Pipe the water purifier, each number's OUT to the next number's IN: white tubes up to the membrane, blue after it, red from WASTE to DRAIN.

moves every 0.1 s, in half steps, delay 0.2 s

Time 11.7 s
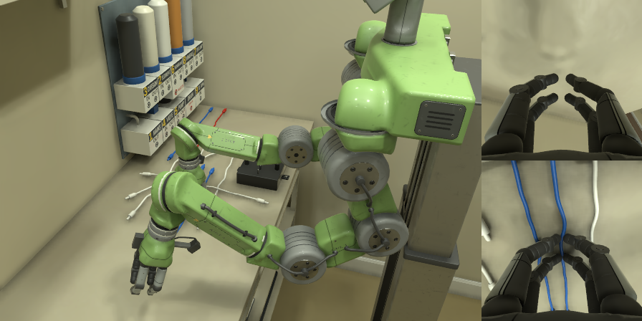C532 R466714521500600500594501466002t518492649i518510648m482509648r482493648e543659518 L451686415466594493521500402010t518513647i518487646m482487647r482513647e537669421

Rt500519492i500477489m500478488r500522488
Rt500526486i500466481m500467479r500533479
Rt500527484i500464478m500465477r500534477
R504502501
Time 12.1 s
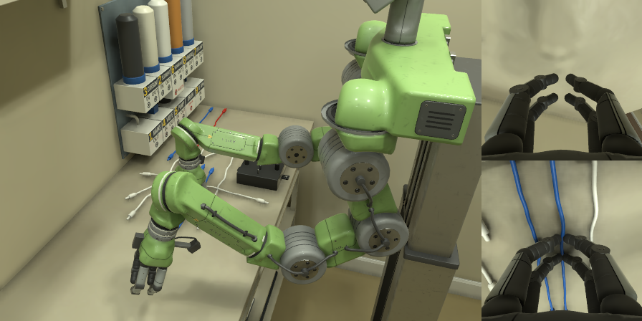C532 R466714521500600500594500466001t518493648i518510648m482507648r482494648e543659518 L451686415466594493521500402010t518513647i518487646m482487647r482513647e537669421

R506478501
R504446501
R502414500
R504398501
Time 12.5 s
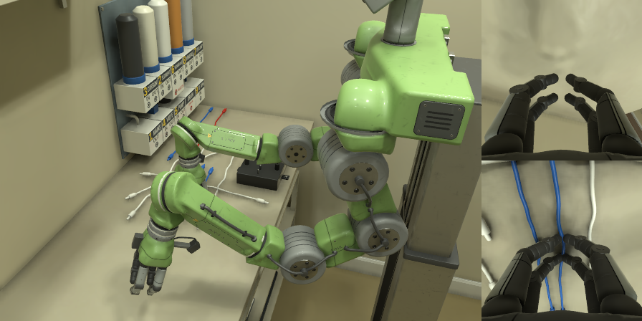C532 R466710521500600500594500466001t518493648i518510648m482507648r482495648e543657518 L451686415466594493521500402010t518513647i518487646m482487647r482513647e537669421

R504390499
R501390494500502500500
R502398478500506500500
R503408455500512498500
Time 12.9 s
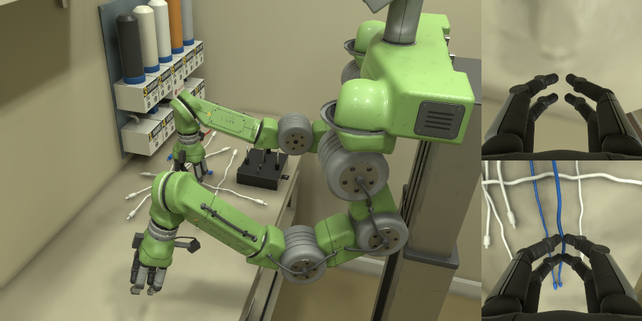C532 R466688520499600500594501466001t518493648i518510648m482507648r482495648e541645518 L451686415466594493521500402010t518513647i518487646m482487647r482513647e537669421

R505426431500518498500
R506444413500524500500
R507468401500528500500
R506488394498528500500
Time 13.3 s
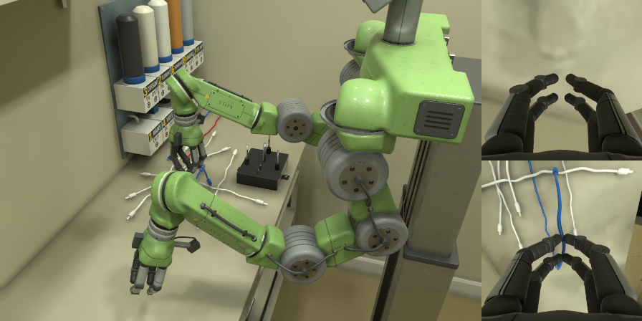C532 R466673510500600500590500457001t518493648i518510648m482507648r482495648e540637515 L451686415466594493522500402010t518513647i518487646m482487647r482513647e537669421

R506514396498528500500
R506536403498526500500
R506562419498522500500e498542468
R505580441500516502500e505542479
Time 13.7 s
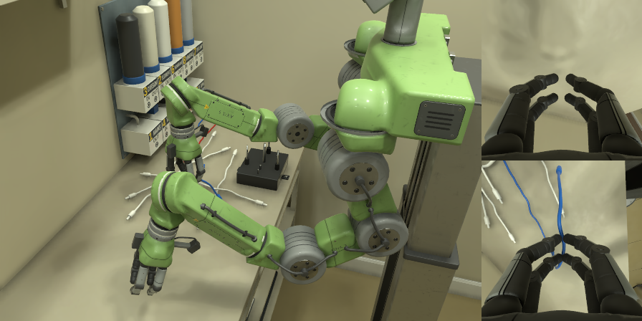C532 R467674485500600500578500437001t518493648i518510648m482507648r482495648e537638504 L451686415466594493522500402010t518513647i518487646m482487647r482513647e537669421

R502596468500510502500
R501604488
R502606499 L501498502
R504606501e511556505
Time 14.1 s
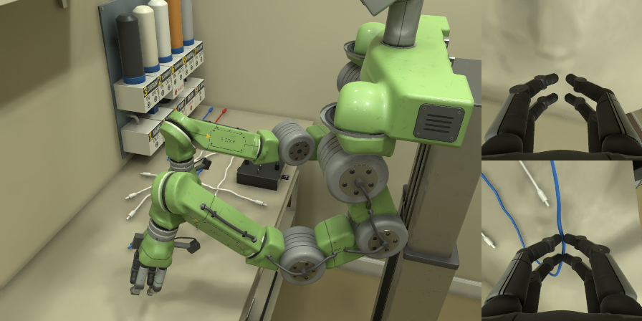C532 R467693477500600501572501431001t518493648i518510648m482507648r482495648e538650500 L451686415466594493522500402010t518513647i518487646m482487647r482513647e537670421

R501592502
R501574502
R501540502498500501500
R504514501
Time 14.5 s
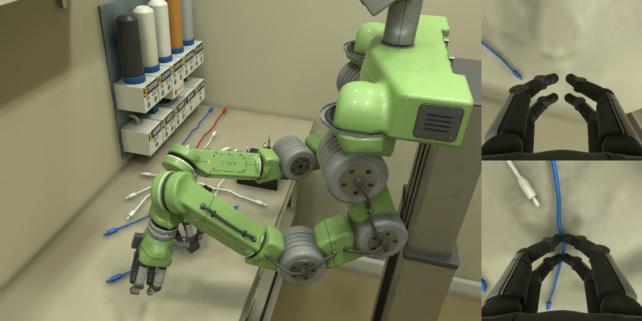C532 R467713477500600501573500431001t518493648i518510648m482507648r482495648e540660501 L451686415466594493521500402010t518513647i518487646m482487647r482513647e537670421

hold
hold
hold
hold
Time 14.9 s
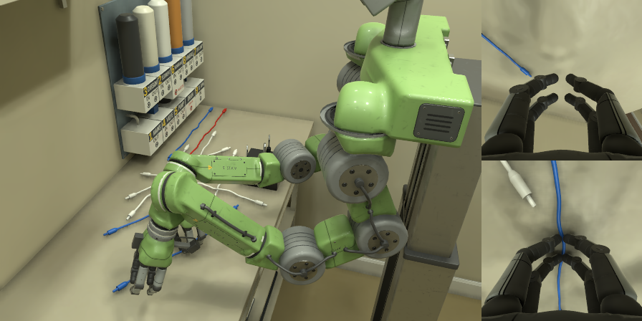C532 R468714477500600500573500431001t518493648i518510648m482507648r482495648e540661501 L451686415466594493521500402010t518513647i518487646m482487647r482513647e537670421

Rt500523487i500468481m500470481r500529481
Rt500511493i500482491m500485491r500514491
R501498502t500498498i500498498m500501498r500497498
Rt500494499i500503499m500507499r500492499
Rt500494499i500505499m500507499r500492499
Ri500505500m500506500r500494500
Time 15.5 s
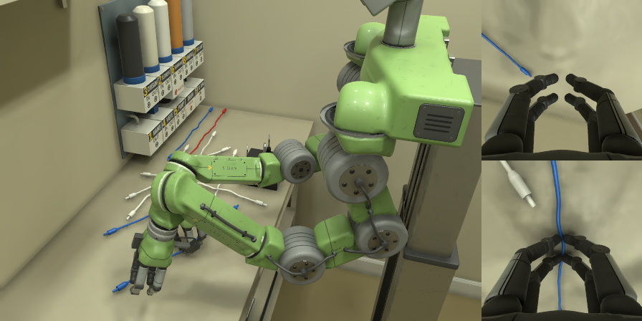C532 R468714477500600500573500431003t518491647i518509647m482508647r482492647e540661501 L451686415466594493521500402010t518513647i518487646m482487647r482513647e537670421

Ri500502500m500502500r500498500
Rt500500501r500500501
R509484506t500501500 L500496515500494498500
R518460517 L493494535501488496500
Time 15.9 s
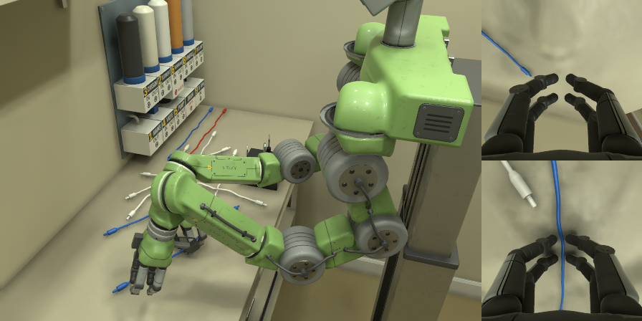C532 R467714477500600500573500431012t518486646i518514646m482514646r482486646e540661501 L451686415466594493521500402010t518513647i518487646m482487647r482513647e537670421

R527440532500512500500 L486490562502480492500
R530430545500530500500 L481488584502472490500
R526432560500552500500e512488511 L478488595504468491500e454456534
R518440575500572498500e503500513 L475492599504466491500e454452536
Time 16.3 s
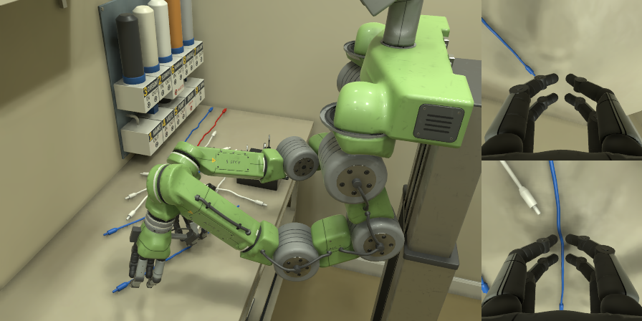C532 R471706481499600500568500427011t518487646i518514646m482514646r482486647e545658504 L449685423471595490532500405010t518513647i518487646m482487647r482513647e530666425

R508454589500584498500 L475496597506466491500
R498470597500588498500 L476504595506468491500
R489482598500586498500 L474512593508468492500
R481488598500584498500 L475516591508468492500
